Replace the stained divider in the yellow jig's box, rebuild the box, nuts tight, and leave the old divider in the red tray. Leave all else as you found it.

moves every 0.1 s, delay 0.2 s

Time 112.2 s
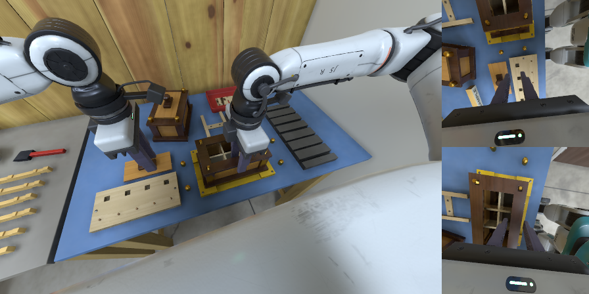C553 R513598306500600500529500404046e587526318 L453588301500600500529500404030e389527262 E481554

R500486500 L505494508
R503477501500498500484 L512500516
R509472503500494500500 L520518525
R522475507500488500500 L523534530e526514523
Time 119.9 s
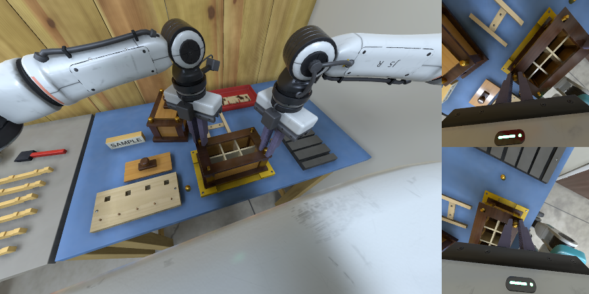C553 R534593313501600500523500403017e609528305 L484593323500600500572500431017e421531282 E481554

R499500500500558501500e500497499 L500501500500559500500
R499500501500558501500 L500500500500558500500
R499500501500559501500 L500500500500558500500e500500500
R500500500500559501500 L500500500500559500500
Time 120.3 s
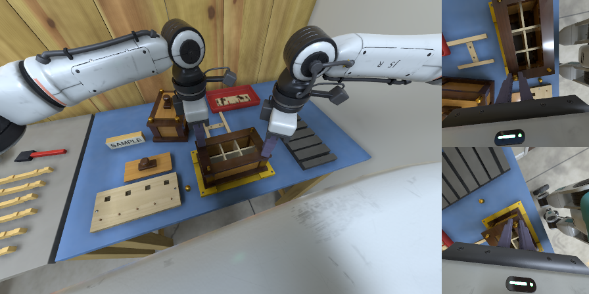C553 R534594313500600500449500414017e609527305 L484593323500600500503500400017e421532282 E481554

R500500500500558500500 L500500500500559500500
R499500500500558500500e500498499 L500500500500558500500e499499501
R499500500500559500500 L500500500500558500500
R499500500500559501500 L500500500500558500500
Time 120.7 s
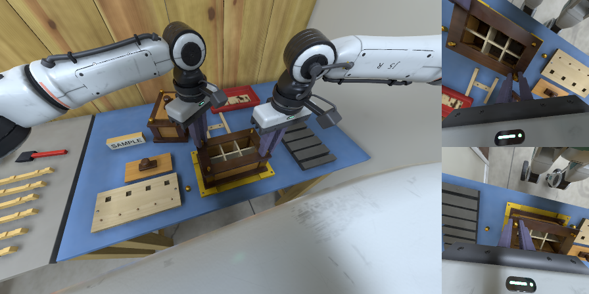C553 R534594313500600500401500484017e609527305 L484594323500600500425500433017e421532282 E481554

R500500500500558501500e502497498 L500500500500558500500
R500500500500558501500 L500500500500559499500
R499500500500559501500 L500500500500559499500e499500500
R499500500500553500500 L500500500500553499500
